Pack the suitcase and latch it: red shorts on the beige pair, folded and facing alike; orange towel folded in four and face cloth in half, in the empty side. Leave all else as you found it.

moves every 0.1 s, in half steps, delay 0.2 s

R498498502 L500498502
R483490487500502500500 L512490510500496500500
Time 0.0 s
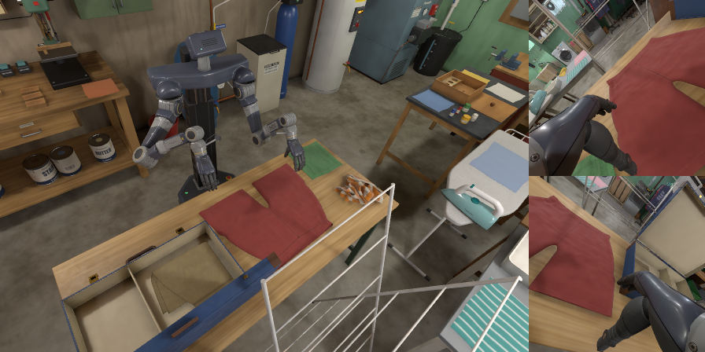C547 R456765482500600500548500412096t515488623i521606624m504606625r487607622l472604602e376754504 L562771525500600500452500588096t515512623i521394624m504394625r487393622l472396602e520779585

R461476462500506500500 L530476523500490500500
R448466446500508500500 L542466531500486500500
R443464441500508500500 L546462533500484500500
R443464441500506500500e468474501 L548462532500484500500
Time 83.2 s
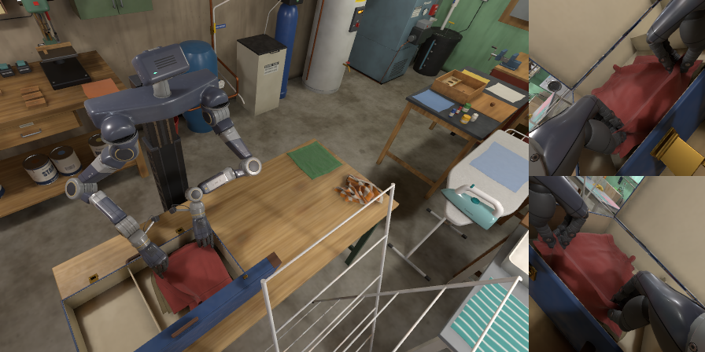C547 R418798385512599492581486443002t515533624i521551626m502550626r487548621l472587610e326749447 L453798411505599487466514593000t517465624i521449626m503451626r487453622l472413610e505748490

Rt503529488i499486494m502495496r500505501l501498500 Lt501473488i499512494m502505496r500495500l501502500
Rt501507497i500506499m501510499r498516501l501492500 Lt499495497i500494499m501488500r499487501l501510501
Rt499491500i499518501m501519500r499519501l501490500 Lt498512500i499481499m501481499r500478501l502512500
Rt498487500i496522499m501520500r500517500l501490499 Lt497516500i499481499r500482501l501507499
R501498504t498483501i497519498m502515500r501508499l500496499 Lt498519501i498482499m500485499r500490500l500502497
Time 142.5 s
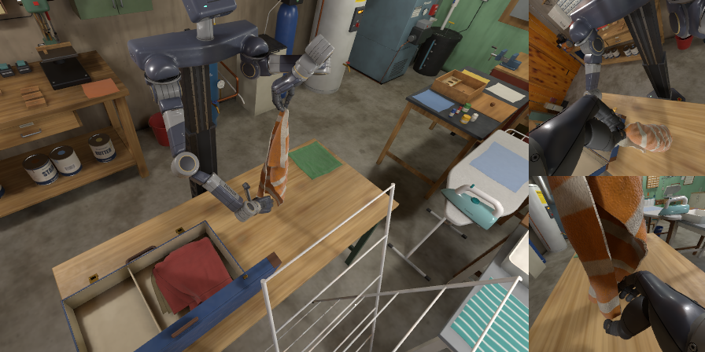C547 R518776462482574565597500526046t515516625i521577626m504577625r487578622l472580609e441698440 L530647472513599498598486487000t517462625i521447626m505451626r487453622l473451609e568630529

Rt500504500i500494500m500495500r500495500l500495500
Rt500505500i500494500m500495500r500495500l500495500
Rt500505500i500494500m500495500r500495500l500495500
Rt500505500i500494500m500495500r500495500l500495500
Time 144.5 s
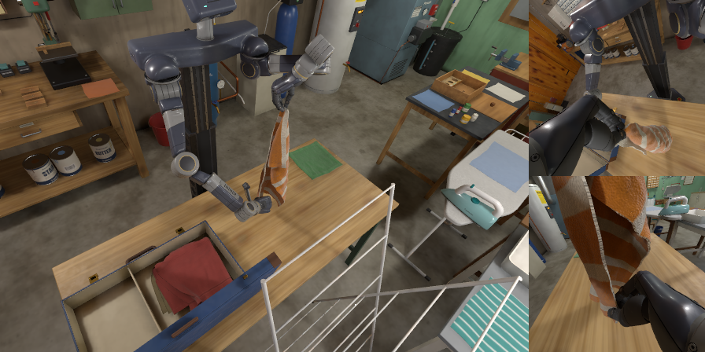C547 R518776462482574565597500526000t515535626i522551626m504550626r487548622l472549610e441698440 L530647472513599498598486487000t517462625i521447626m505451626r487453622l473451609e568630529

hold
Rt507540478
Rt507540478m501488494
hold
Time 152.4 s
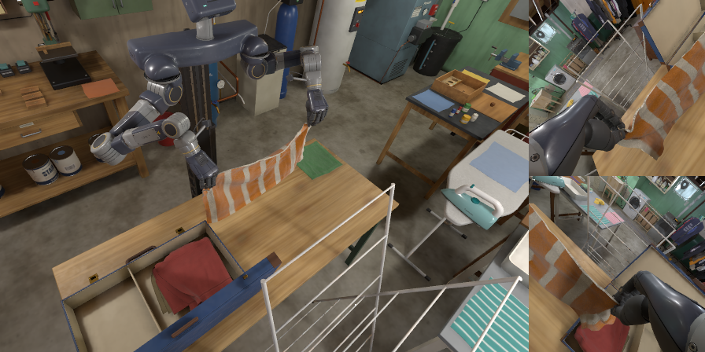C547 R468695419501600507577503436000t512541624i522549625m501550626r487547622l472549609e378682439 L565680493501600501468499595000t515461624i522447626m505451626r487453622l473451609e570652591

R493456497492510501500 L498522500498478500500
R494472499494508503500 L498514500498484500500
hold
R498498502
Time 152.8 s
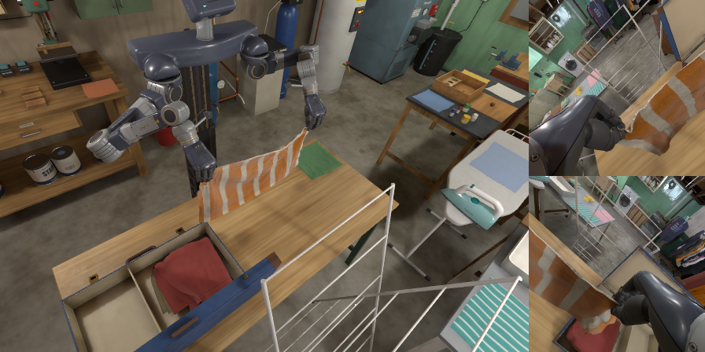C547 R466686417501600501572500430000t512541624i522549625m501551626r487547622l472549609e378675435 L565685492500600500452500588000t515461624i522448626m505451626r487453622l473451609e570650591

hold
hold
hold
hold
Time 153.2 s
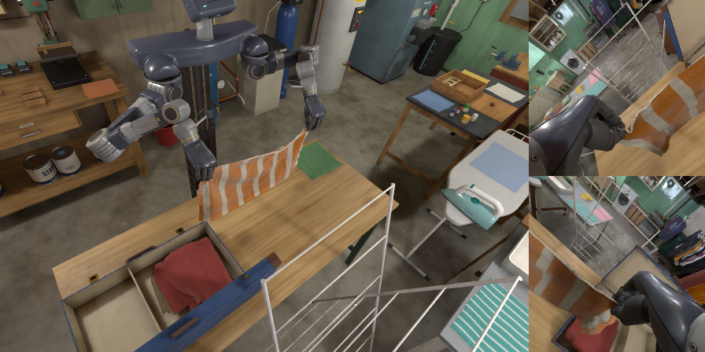C547 R466686417500600500571501430000t512541624i522549625m501551626r487547622l472549609e379673434 L565686492500600500451501587000t515461624i522448626m505451626r487453622l473451609e570650591

hold
hold
B498503500
B492511501
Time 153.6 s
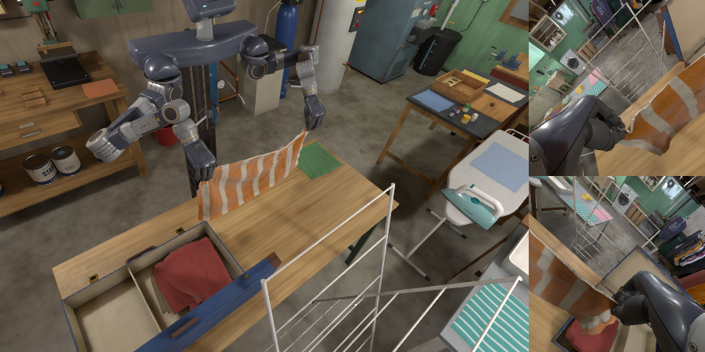C547 R466686417500600500571501430000t512541624i522549625m501551626r487547622l472549609e379673434 L565686492500600500451501587000t515461624i522448626m505451626r487453622l473451609e570650591

B484524501
B477535502
B472543502
R507492517 L507500519 B470546503
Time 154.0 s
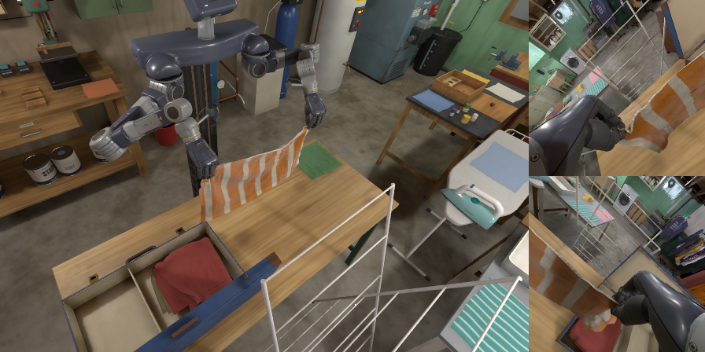C547 R468687423500600501571501430000t512541624i522549625m501551626r487547622l472549609e381673440 L567685498501600500451500587000t515461624i522448626m505451626r487453622l473451609e572650597

B471543502
B476536502
B483525501
B492512501
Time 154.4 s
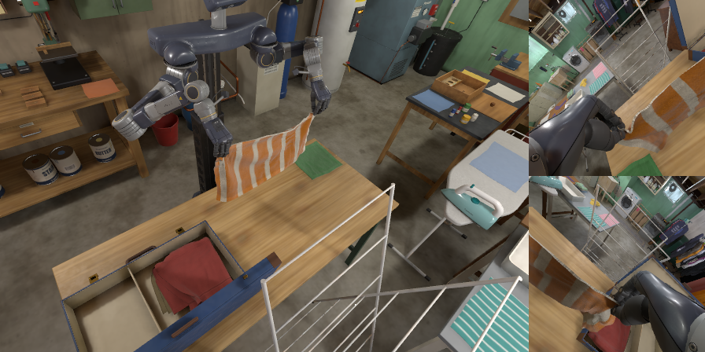C547 R479685449499600500572500430000t512541624i522549625m501551626r487547622l472549609e390673461 L577686525500600499450501587000t515461624i522448626m505451626r487453622l473451609e579651620

hold
L494498489502500500500
hold
hold
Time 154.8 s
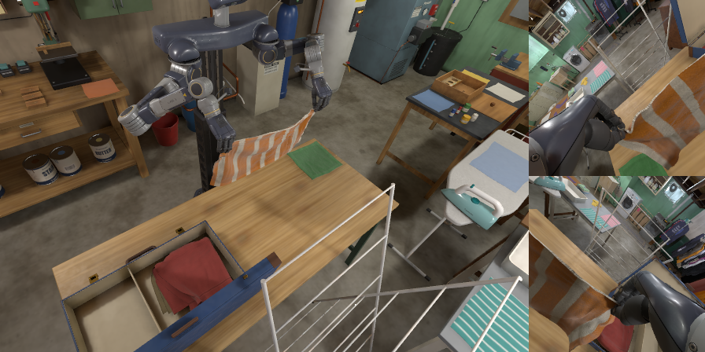C547 R480686453500600500572500431000t512541624i522549625m501551626r487547622l472549609e392674469 L578686530500600499450501587000t515461624i522448626m505451626r487453622l473451609e582650627

hold
hold
hold
L498500498
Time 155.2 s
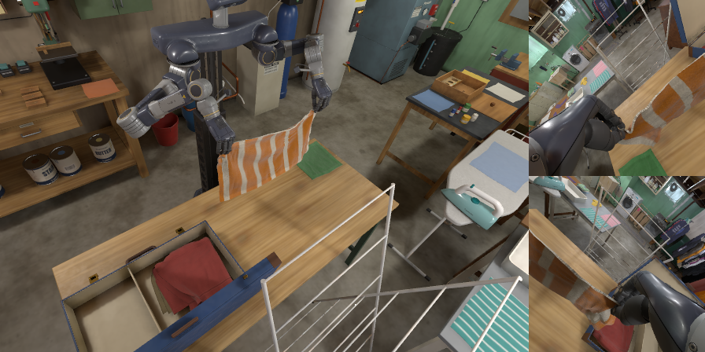C547 R480686452500600500572500431000t512541624i522549625m501551626r487547622l472549609e392673468 L578685529500600500450500587000t515461624i522448626m505451626r487453622l473451609e582650627

hold
hold
hold
R497504507 L499504506
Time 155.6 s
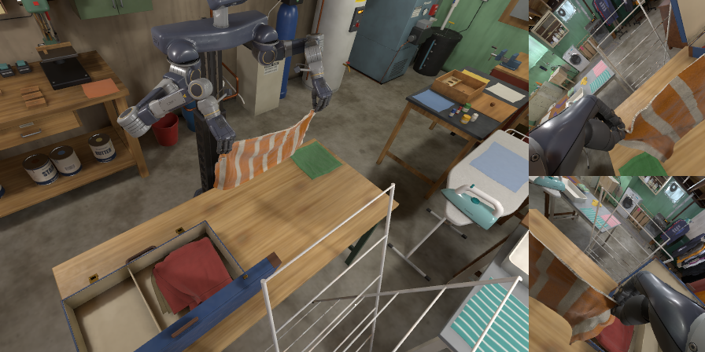C547 R480686452500600500572501431000t512541624i522549625m501551626r487547622l472549609e393673469 L578686529500600500450500587000t515461624i522448626m505451626r487453622l473451609e582650628

R499514506e502518500 L499514506e500516500
R498528502e502530498 L498528502e502530498
R498540500e502540498 L498540500e502542498
R498550498e500548502 L498548500e502548498
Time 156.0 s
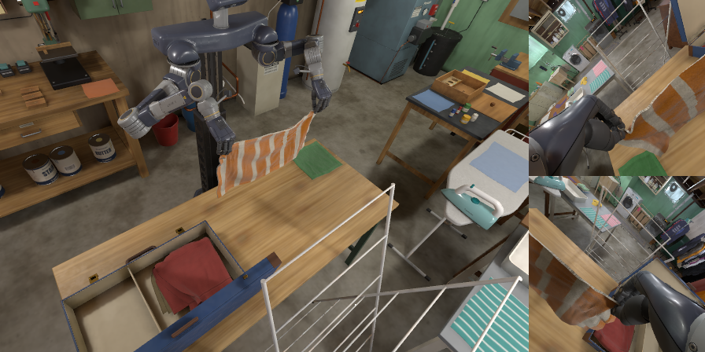C547 R480689453500600500572500431000t512541624i522549625m501551626r487547622l472549609e392675469 L578688529500600500450500587000t515461624i522448626m505451626r487453622l473451609e582652628

R498548500e500548502 L498548500e500546500
R498544502e500544500 L498544502e500544498
R499540504e502542498 L499542504e502544498
R498542502e502544500 L499542504e502544498
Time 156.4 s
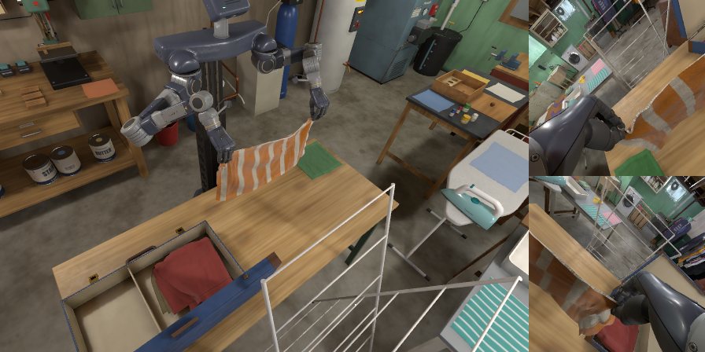C547 R480698452500600501572501431000t512541624i522549625m501551626r487547622l472549609e392685469 L578698529500600500450500587000t515461624i522448626m505451626r487453622l473451609e582662628

R498538502e502540500 L498538502e502540498
R498536502e500536500 L498538500e502536498
R498534502e500534498 L498534500e502534498
R498536500e502538498 L498536502e502538498
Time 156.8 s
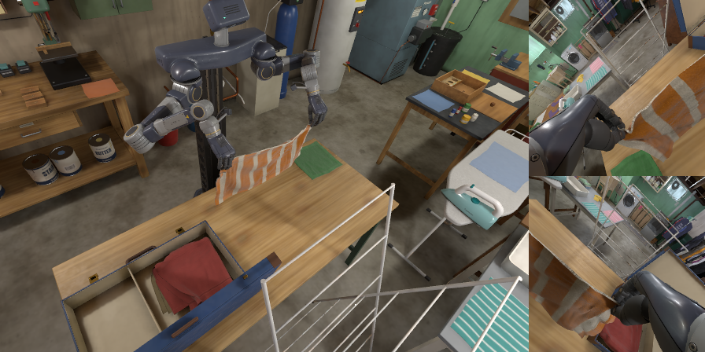C547 R480707452500600500572500431000t512541624i522549625m501551626r487547622l472549609e392694469 L578707529500600500450500587000t515461624i522448626m505451626r487453622l473451609e582671628

R498538500e502540498 L498538502e502540498
R498540502e502542500 L498540502e502542498
R498536502e502538500 L498536502e502538498
R498530502e502532498 L498530502e502532498
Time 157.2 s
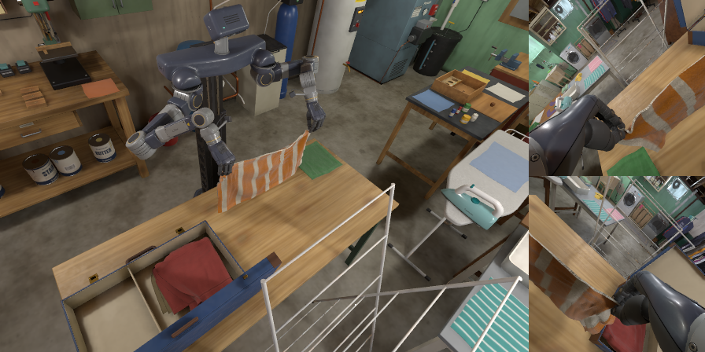C547 R480717452500600500572500431000t512541624i522549625m501551626r487547622l472549609e392703469 L578717529500600500450500587000t515461624i522448626m505451626r487453622l473451609e582680628

R498522502e503526493 L498522502e502528498
R498510502 L498510502
hold
hold
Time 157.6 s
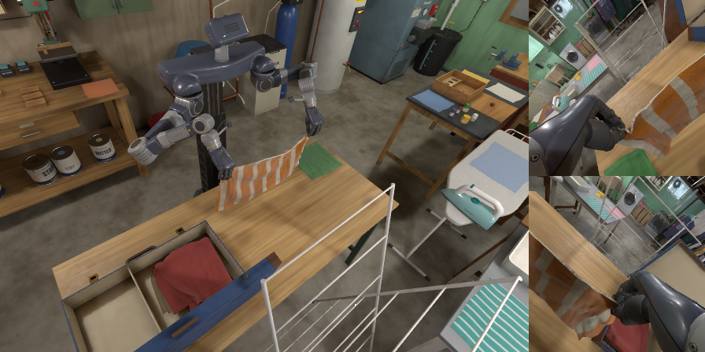C547 R480723452500600500572501431000t512541624i522549625m501551626r487547622l472549609e393710469 L578723529500600500450500587000t515461624i522448626m505451626r487453622l473451609e582687628

hold
hold
hold
hold
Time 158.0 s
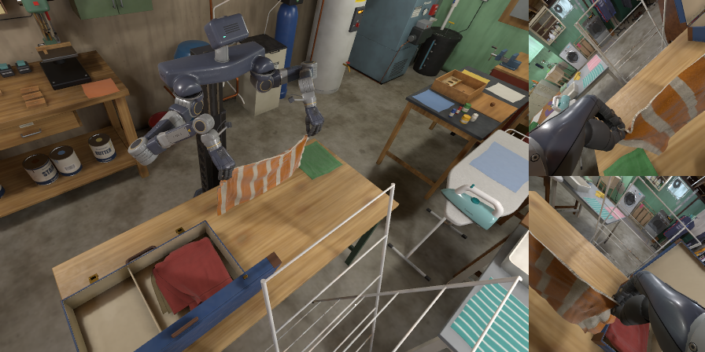C547 R480723452500600500572501431000t512541624i522549625m501551626r487547622l472549609e393710469 L578723529500600500450500587000t515461624i522448626m505451626r487453622l473451609e582688628

R506504487 L510502488
R514506475 L520506476
R519506468 L524508472
R521506468 L524506472
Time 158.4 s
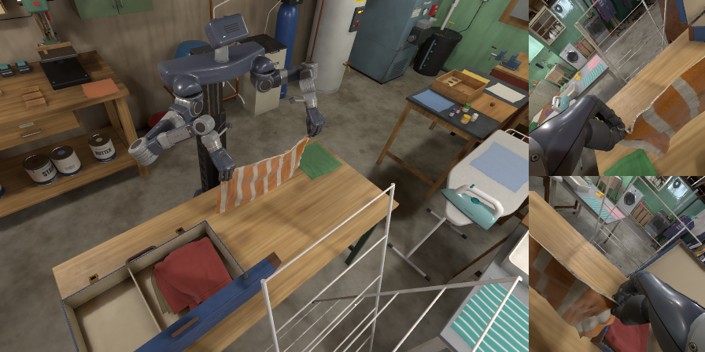C547 R480723451500600500572500431000t512541624i522549625m501551626r487547622l472549609e393711468 L579723528500600500450500587000t515461624i522448626m505451626r487453622l473451609e582688627

R519506470 L524506472
R517504471 L524506474
R517504471 L524504474e510500474
R517506471 L524504472e510496474
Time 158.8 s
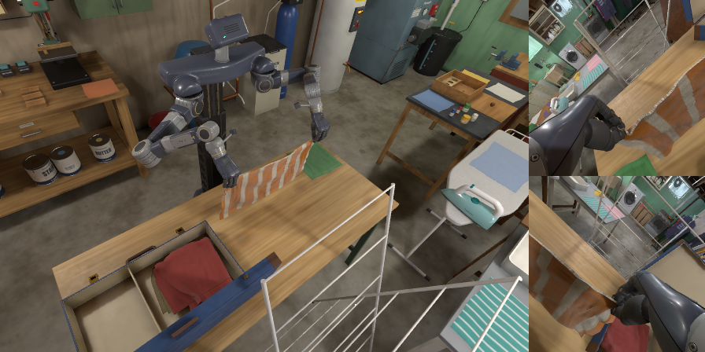C547 R485725444499600501572501431000t512541624i522549625m501551626r487547622l472549609e397711466 L584725521500600500450500587000t515461624i522448626m505451626r487453622l473451609e585689621

R517506471 L524506472e509500472
R517504471498502498500 L524506472e509504470
R517504471 L524506474500502500500e507502470
R517506471 L524506474
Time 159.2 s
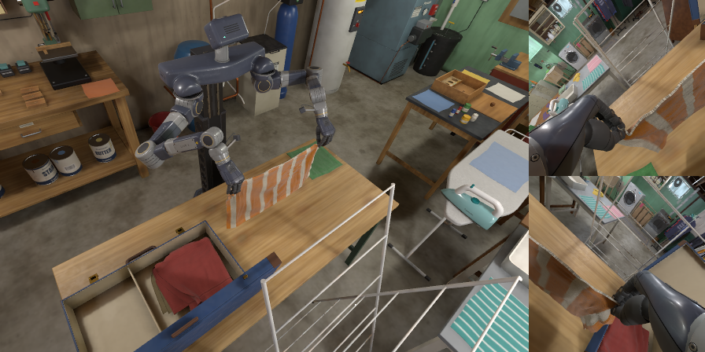C547 R489727437500600501572501431000t512541624i522549625m501551626r487547622l472549609e401710464 L590726515500600500450500587000t515461624i522448626m505451626r487453622l473451609e587689615

R519506470 L524504474
R519506470e519492491 L524506474
R517504471 L522506472
R517504471 L522506472
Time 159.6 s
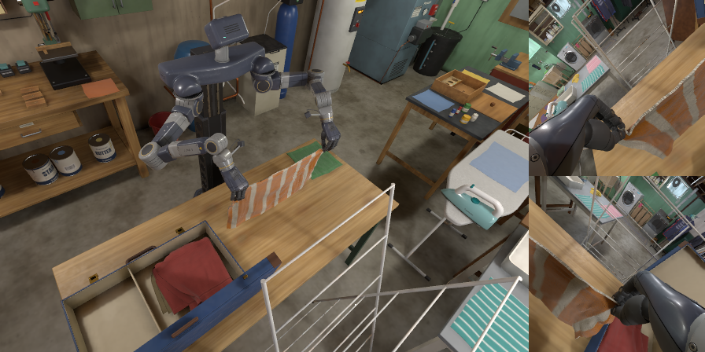C547 R495728429500600500572500430000t512541624i522549625m501551626r487547622l472549609e405710462 L596728507500600500451500587000t515461624i522448626m505451626r487453622l473451609e588690609

R517504469 L524506474
R515504471 L522504476
R509502484 L514502485
hold
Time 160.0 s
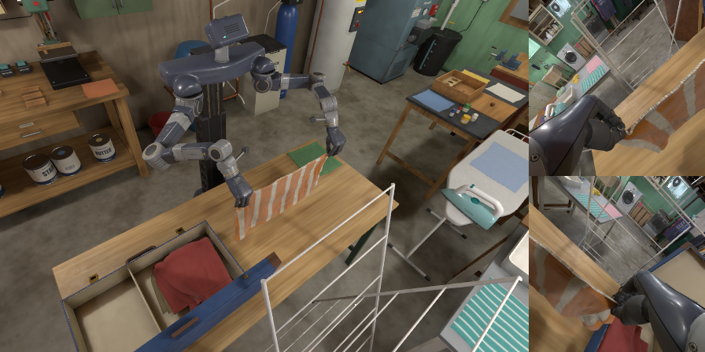C547 R499730422500600500571500430000t512541624i522549625m501551626r487547622l472549609e409709460 L601730501500600500451500587000t515461624i522447626m505451626r487453622l473451609e589691602

hold
R496498503500502500500
hold
hold
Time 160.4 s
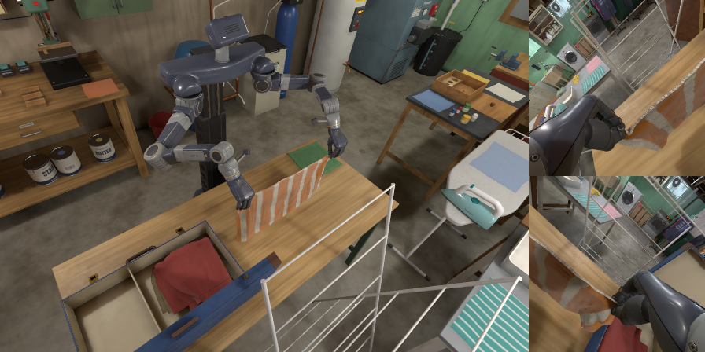C547 R500730421500600500571500430000t512541624i522549625m501551626r487547622l472549609e411709460 L603730499500600500451500587000t515461624i522447626m505451626r487453622l473451609e590691600

hold
hold
hold
hold
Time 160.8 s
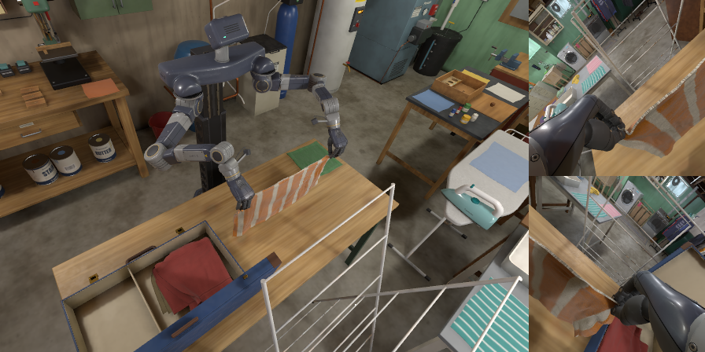C547 R500730421500600500571500430000t512541624i522549625m501551626r487547622l472549609e411709460 L603730499500600500451500587000t515461624i522447626m505451626r487453622l473451609e590691600

hold
hold
hold
hold
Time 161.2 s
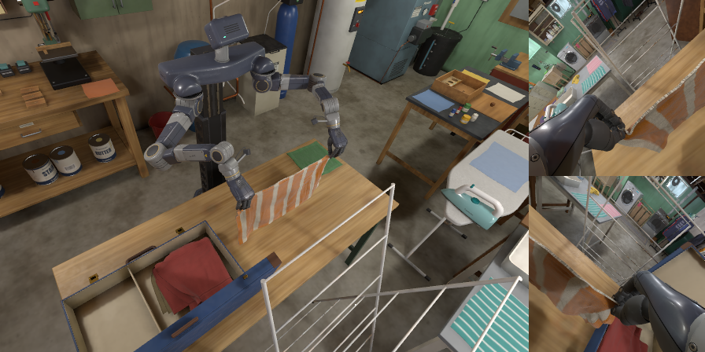C547 R500730421500600500571500430000t512541624i522549625m501551626r487547622l472549609e411709460 L603730499500600500451500587000t515461624i522447626m505451626r487453622l473451609e590691600

hold
hold
hold
hold
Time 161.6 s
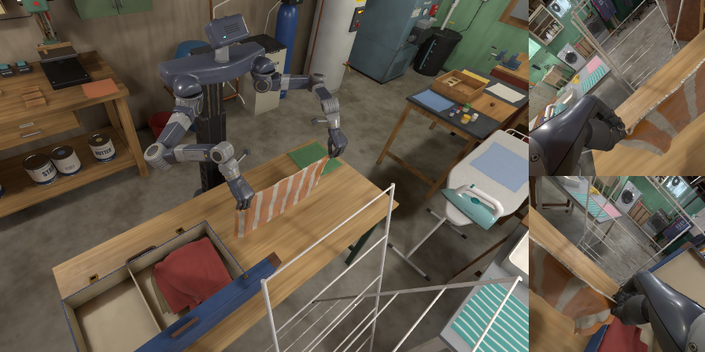C547 R500730421500600500571500430000t512541624i522549625m501551626r487547622l472549609e411709460 L603730499500600500451500587000t515461624i522447626m505451626r487453622l473451609e590691600

hold
hold
hold
hold
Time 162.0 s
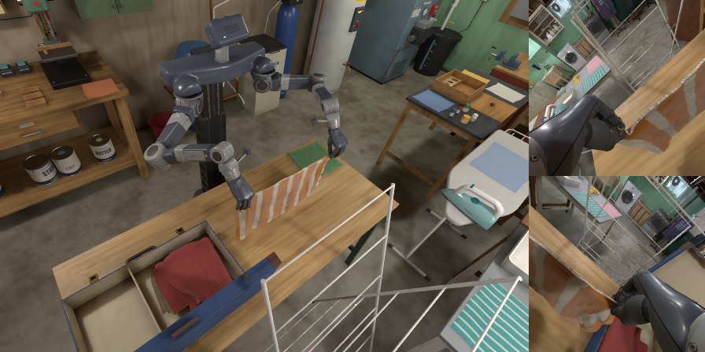C547 R500730421500600500571500430000t512541624i522549625m501551626r487547622l472549609e411709460 L603730499500600500451500587000t515461624i522447626m505451626r487453622l473451609e590691600

hold
hold
hold
hold
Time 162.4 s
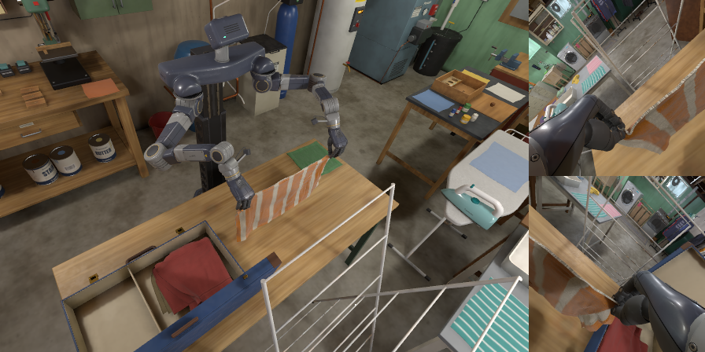C547 R500730421500600500571500430000t512541624i522549625m501551626r487547622l472549609e411709460 L603730499500600500451500587000t515461624i522447626m505451626r487453622l473451609e590691600

hold
hold
hold
hold
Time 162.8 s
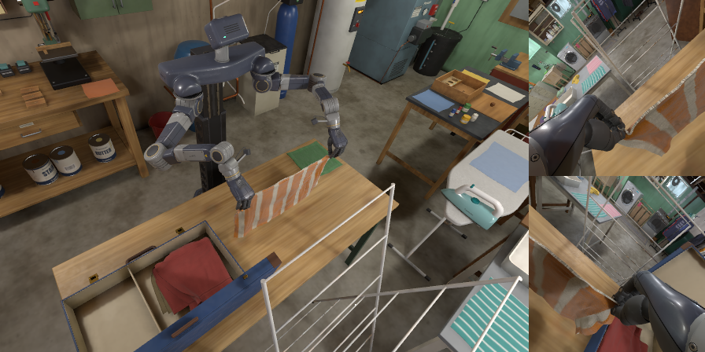C547 R500730421500600500571500430000t512541624i522549625m501551626r487547622l472549609e411709460 L603730499500600500451500587000t515461624i522447626m505451626r487453622l473451609e590691600

hold
hold
hold
hold
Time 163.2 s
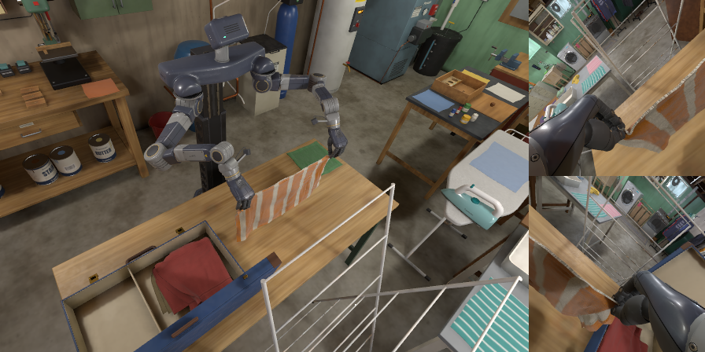C547 R500730421500600500571500430000t512541624i522549625m501551626r487547622l472549609e411709460 L603730499500600500451500587000t515461624i522447626m505451626r487453622l473451609e590691600

hold
hold
hold
hold
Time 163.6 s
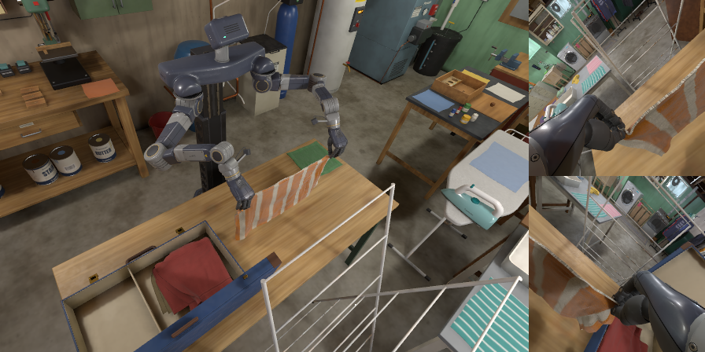C547 R500730421500600500571500430000t512541624i522549625m501551626r487547622l472549609e411709460 L603730499500600500451500587000t515461624i522447626m505451626r487453622l473451609e590691600

hold
hold
hold
hold
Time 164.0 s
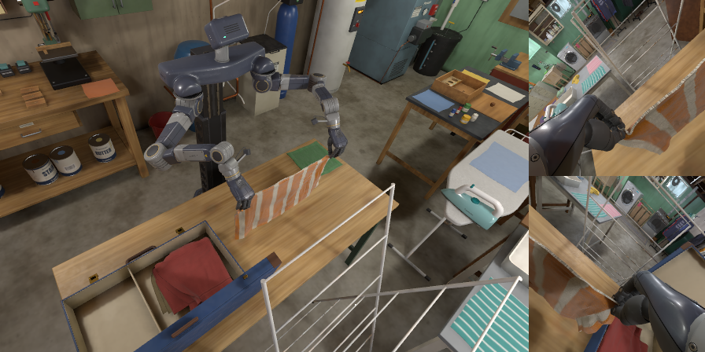C547 R500730421500600500571500430000t512541624i522549625m501551626r487547622l472549609e411709460 L603730499500600500451500587000t515461624i522447626m505451626r487453622l473451609e590691600

hold
hold
hold
hold
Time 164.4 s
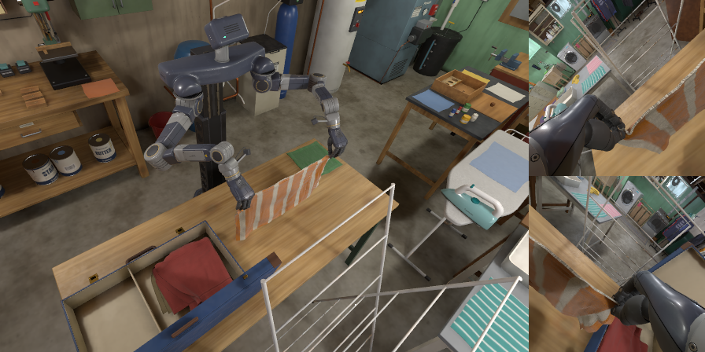C547 R500730421500600500571500430000t512541624i522549625m501551626r487547622l472549609e411709460 L603730499500600500451500587000t515461624i522447626m505451626r487453622l473451609e590691600

hold
hold
hold
hold
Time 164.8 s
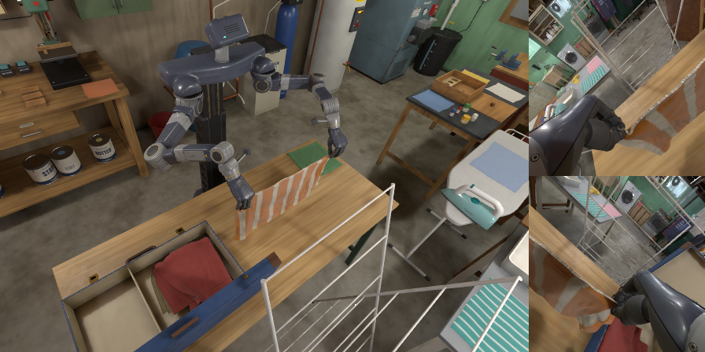C547 R500730421500600500571500430000t512541624i522549625m501551626r487547622l472549609e411709460 L603730499500600500451500587000t515461624i522447626m505451626r487453622l473451609e590691600

hold
hold
hold
hold
hold
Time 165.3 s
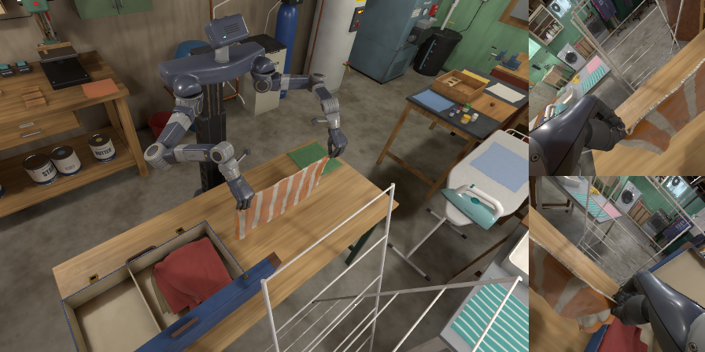C547 R500730421500600500571500430000t512541624i522549625m501551626r487547622l472549609e411709460 L603730499500600500451500587000t515461624i522447626m505451626r487453622l473451609e590691600

hold
hold
hold
hold
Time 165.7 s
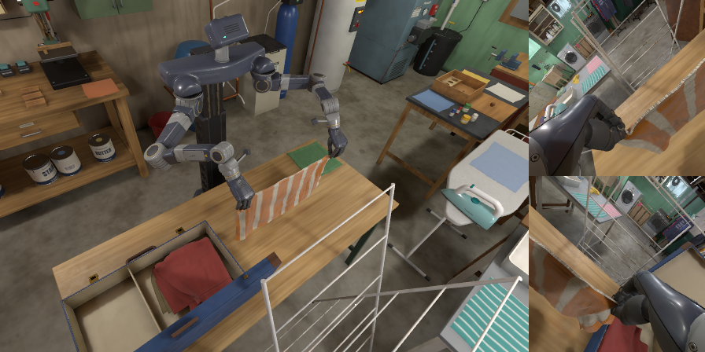C547 R500730421500600500571500430000t512541624i522549625m501551626r487547622l472549609e411709460 L603730499500600500451500587000t515461624i522447626m505451626r487453622l473451609e590691600

hold
hold
hold
hold
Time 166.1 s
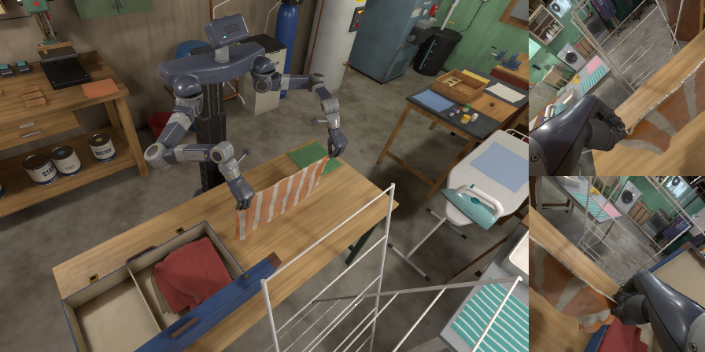C547 R500730421500600500571500430000t512541624i522549625m501551626r487547622l472549609e411709460 L603730499500600500451500587000t515461624i522447626m505451626r487453622l473451609e590691600

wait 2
R496500503 L498500502
R495508505 L495508507
R491516510 L493516509e499502508
R492518512 L492520512
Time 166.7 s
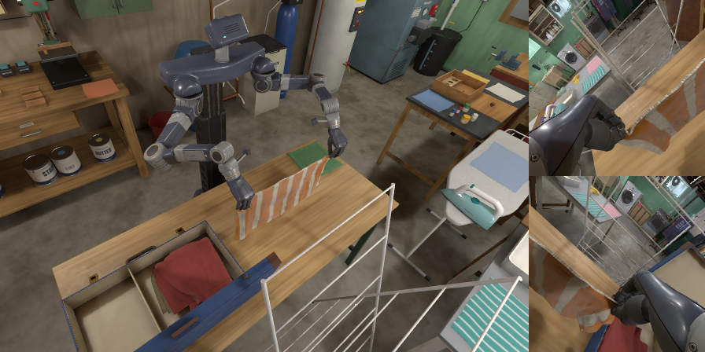C547 R500730421500600500571500430000t512541624i522549625m501551626r487547622l472549609e411709460 L603730499500600500451500587000t515461624i522447626m505451626r487453622l473451609e590691600

R492520512e489508506 L492520512
R491520510e489510508 L492520512
R490520510e489514508 L492520512
R487518517 L487518518
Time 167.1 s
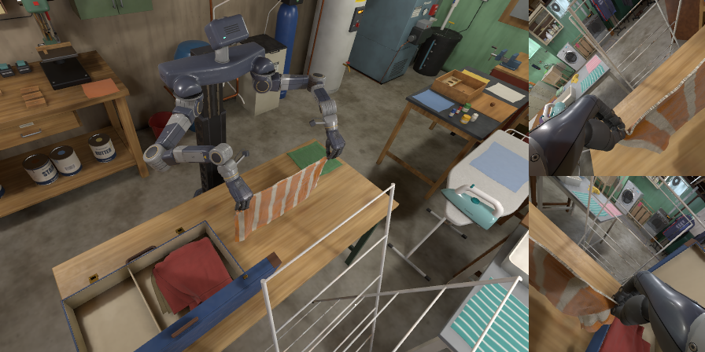C547 R498734423500600500571500430000t512541624i522549625m501551626r487547622l472549609e409711461 L601734501500600500451500587000t515461624i522447626m505451626r487453622l473451609e589693603

R482514523 L482516523
R478512528 L480512528
R478512526 L480512528
R478514526 L480514528
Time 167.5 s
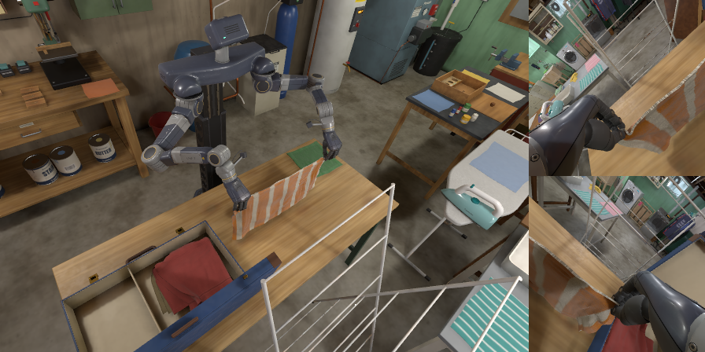C547 R496739426500600500571500429000t512541624i522549625m501551626r487547622l472549609e406715463 L599739504500600500451500587000t515461624i522447626m505451626r487453622l473451609e589695606

R478514526 L482514525
R480514526 L480514526
R480514524 L480514528e493502519
R480518526 L480518526
